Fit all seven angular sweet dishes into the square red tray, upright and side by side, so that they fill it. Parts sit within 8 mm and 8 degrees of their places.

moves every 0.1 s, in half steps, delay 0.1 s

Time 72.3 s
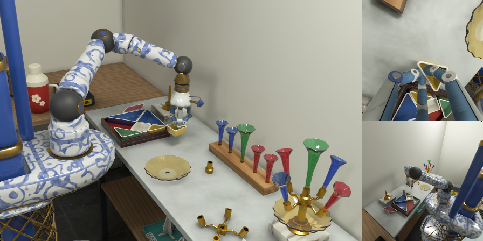C526 R504697643499599488414493449000t500494645i508506647m494502646e427614658

R442502525506438502500e421462493
R439502528505434504500
R440502527503432502500
R439504525503432500500
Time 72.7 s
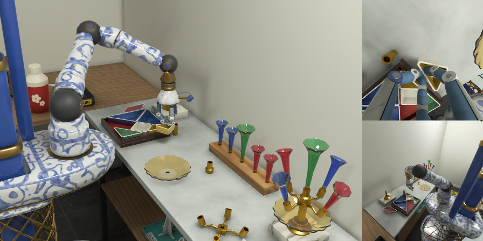C526 R491697649503600492447495415000t500494645i508506647m494502646e414605655

R439504525503434500500
R439502525501434498500
R440504527501432498500e432466466
R438504527500432500500
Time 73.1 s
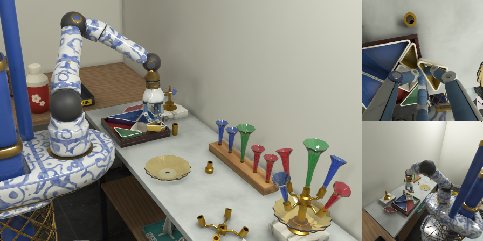C526 R477697654508600496495497400000t500494645i508506647m494502646e402596648

R440506527498434499500
R442506525500434497500
R439508525500434497500
R438508527498432496500
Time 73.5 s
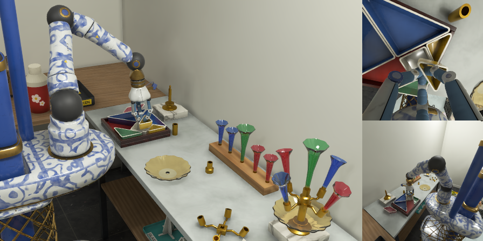C526 R463698660511599500544496410000t500494645i508506647m494502646e394589638

R440508527497434495500
R447508522497442495500
R455508518498450496500e466492475
R470506515500464497500
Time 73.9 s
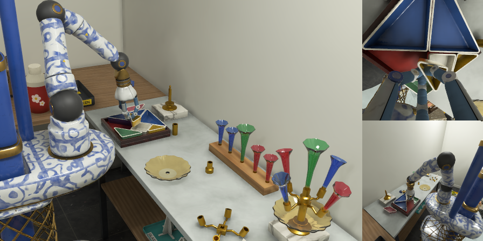C526 R451699665514599503577491436000t500494645i508506647m494502646e390585632

R483504509500478497500
R492504504500490500500
R500502500
hold
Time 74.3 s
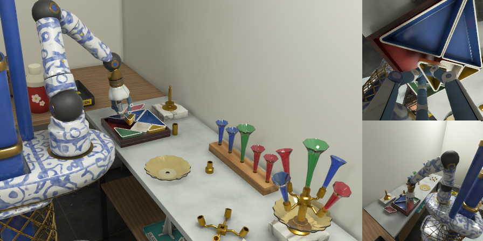C526 R446700667515599506587489452000t500494645i508506647m494502646e388584629

R504502498500500500500
hold
R503508500
R503514500500500497500
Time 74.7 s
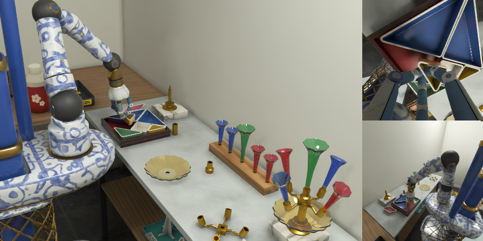C526 R446700667515599506587489453000t500494645i508506647m494502646e388584630

R503520500
R500526500
R501530498
R504532498
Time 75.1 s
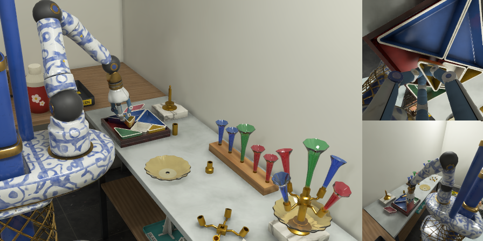C526 R445704668517598505587488453000t500494645i508506647m494502646e388586633

R504530501500498500500
R504526501
R506516499
R506508499
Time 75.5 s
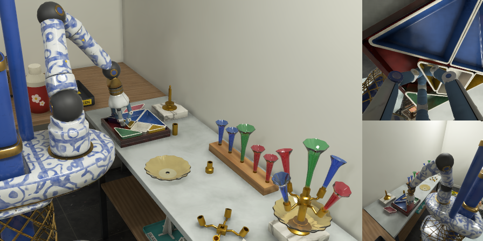C526 R446709668517598505588488453000t500494645i508506647m494502646e390587636

R504506501
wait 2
Rt500513492i481488487m517491487
Rt500499500i499500500m501500500
Ri501500500m499500500
Rt500499500i501500500m499501500
Rt500499499i501500499m499501499
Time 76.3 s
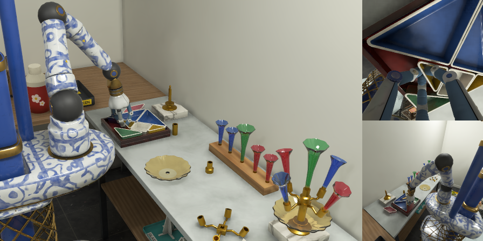C526 R446710668517598506588488453003t500491646i510507648m492503646e391588636

Rt500498499i502501499m498501499
Rt500493500i505502499m493505500
Rt500491501i505502499m492506500
Rt500495501i504501500m495505501
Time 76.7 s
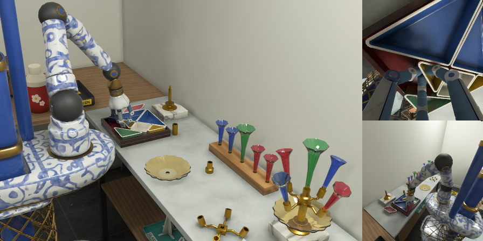C526 R446710668517598506588488453009t500488645i512508646m490504645e391588636

Rm498502501
R504500498t500500501
R504492498i501500501
R503480500i500500501m501500500
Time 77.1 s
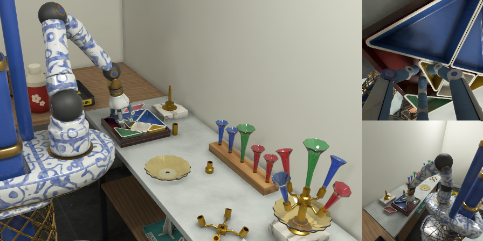C526 R446709668517598506588488453019t500483646i515509646m485509647e391587636

R503468502502498501500i499500500
R504464511504488501500t500499500i500500499m499500500
R507466523507476501500
R510478539511464499500i501500500
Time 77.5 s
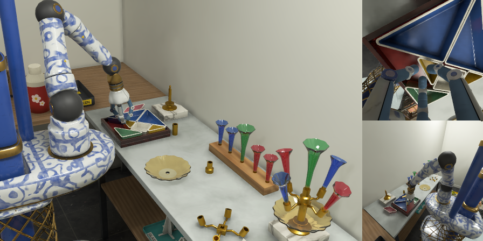C526 R446703669516598508589489457019t500483647i515509646m485509647e390584631

R512492553515452497500
R513502564515442494500
R513506570512436492500e537504514
R512506571507436488500
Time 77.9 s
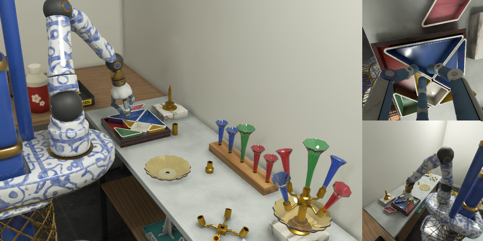C526 R448700683513596524599488494020t500482647i516509646m484509647e402581629

R512508571501438486500
R514508572491438485500
R512508574480438487500
R511508576470438489500
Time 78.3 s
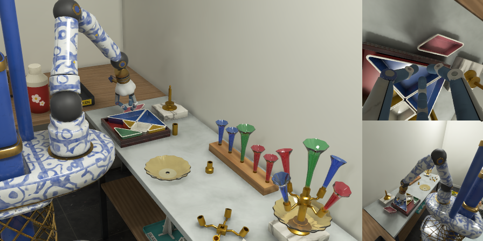C526 R450700697512596527591479535020t500482647i516509646m484509647e405584635

R513508577461438494500
R515508571457442499500
R514508562460450502500
R510506549469462503500
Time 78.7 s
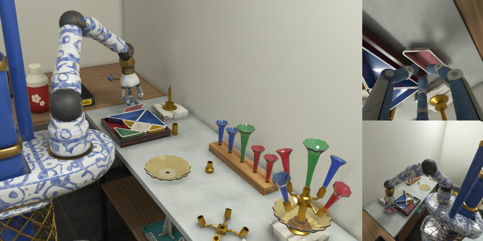C526 R452702714509600501561494579020t500482647i516509646m484509647e407605655

R507504533479472504500
R505502519488484503500
R503502505496494502500
R503502500
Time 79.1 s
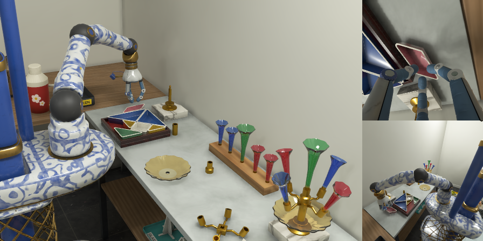C526 R453702720508599488546507588020t500482647i516509646m484509647e411613660

hold
hold
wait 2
R500500500
hold
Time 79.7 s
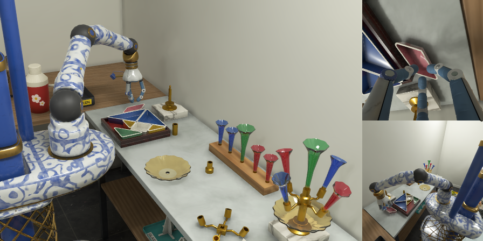C526 R453702720508599488546507589020t500482647i516509646m484509647e411613660

hold
R503502500
hold
R503504500
R504510501500502500500
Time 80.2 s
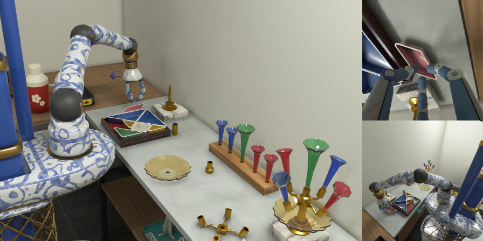C526 R452702720508599488546507589020t500482647i516509646m484509647e411613660

R503520502500504500500
R505530504e490528515
R505536504500504500500
R503536502
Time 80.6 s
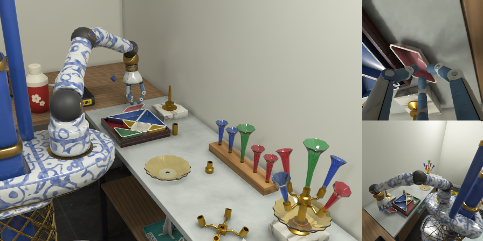C526 R453707721508599487548507587020t500482647i516509646m484509647e411617662

R503530500
R501520498
R501514498
hold
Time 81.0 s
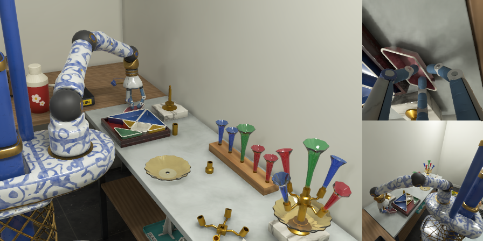C526 R453712722508599487549507587020t500482647i516509646m484509647e412619663

hold
Rt500503500i498499500m503499500
Rt500506500i496498500m505498500
Ri496498500
Rt500506500i496498500m505497500
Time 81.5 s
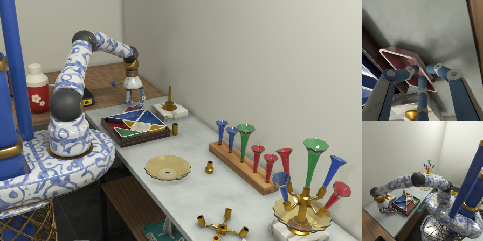C526 R453712722508599487549507587016t500485647i515508647m486508647e412620663

Rt500506500i496498500m505497500
Rt500506500i495498500m505497500
Rt500506500i500500499m505497500
Rt500503499i498499499
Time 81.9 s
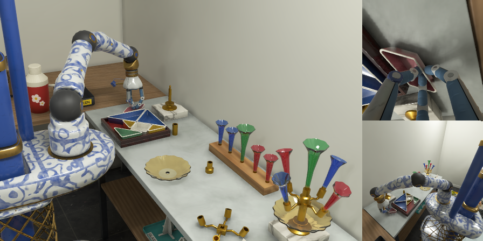C526 R453712722508599487549507587005t500491647i511507647m491505647e412619663

Rt500511493i485491491m514492491
Rt500521486i473484481m525486479
Rt500527479i466480470m532482468
R504496498t500526480i468481471
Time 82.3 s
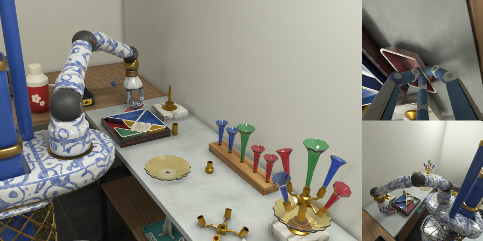C526 R453712722508599487549507587000t500494646i509506646m495503646e412620663

R503490500t500526481i468480471m531482470
R501476498i468480472
R501460498
R503446500
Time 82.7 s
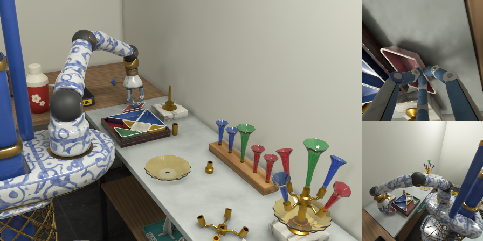C526 R453708722508599487549507587000t500495646i509506646m495503646e412617662

R503442500
R503450500
R502466497
R504484498
